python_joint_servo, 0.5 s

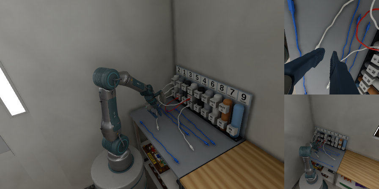R joints -27 2 130 -20 35 142, 427 148 111, 31 -6 -95, 94 -16 31, 21. Torso joints 38. Base. Camera -55 -765 867, 33 82 -48, 89 -43 -13
arm.servo_j([-0.474, 0.033, 2.268, -0.350, 0.616, 2.481])
arm.gripper.move(0.021)
torso.move(0.038)
base.move(0.000, 0.000, 0.000)

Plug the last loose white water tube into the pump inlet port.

arm.servo_j([-0.554, 0.033, 2.398, -0.455, 0.562, 2.809])
